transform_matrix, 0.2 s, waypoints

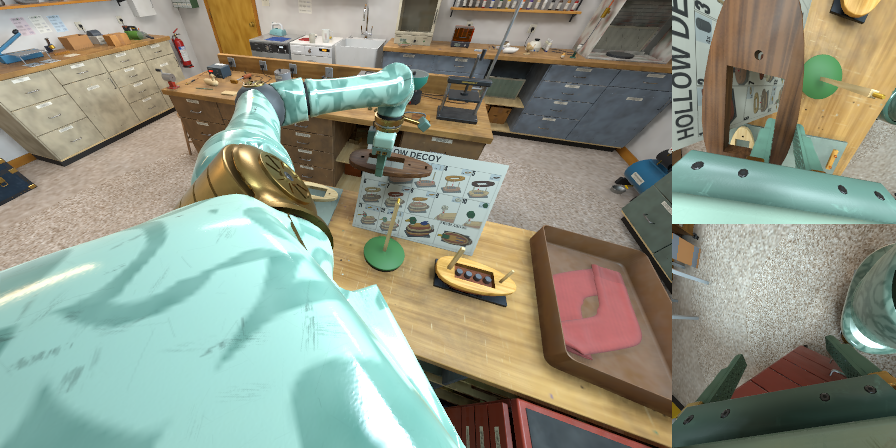R 16 -340 735, -37 -26 -89, 9 94 -31, 110. L 374 539 1105, -1 0 -100, -62 -78 0, 26. Base. Head 69 48. Camera 62 74 1482, 24 62 -75, 93 -36 0
right matrix: -0.924 0.093 -0.372 0.016 0.199 0.945 -0.260 -0.340 0.327 -0.315 -0.891 0.735; gripper: 0.110
left matrix: 0.784 -0.621 -0.009 0.374 -0.621 -0.784 0.001 0.539 -0.007 0.005 -1.000 1.105; gripper: 0.026
base: 0.000 0.000 0.000
head: 1.207 0.845

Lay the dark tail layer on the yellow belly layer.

right matrix: -0.924 0.093 -0.371 0.016 0.199 0.945 -0.260 -0.340 0.327 -0.314 -0.891 0.735
left matrix: 0.783 -0.622 -0.004 0.419 -0.622 -0.783 0.003 0.487 -0.004 0.000 -1.000 1.103; gripper: 0.000
